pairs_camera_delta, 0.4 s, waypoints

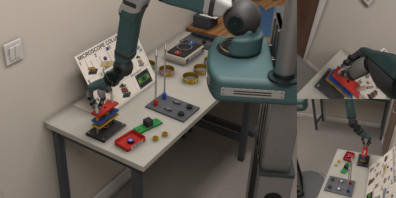R -209 25 1977, -5 84 53, -85 -31 42, 6, tips 15 34 124, 25 56 126, 6 55 125. Base. Camera 1220, 0 -85 -53

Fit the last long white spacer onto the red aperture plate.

position x=+2 y=-41 z=-24 rotation rx=+0.1 ry=+0.1 rz=+0.0 grip=+38 thumb thumb_x=+0 thumb_y=-17 thumb_z=+0 index index_x=-1 index_y=+22 index_z=+0 middle middle_x=+0 middle_y=+22 middle_z=+0 | base forward=+0 left=+0 turn_left=+0.0
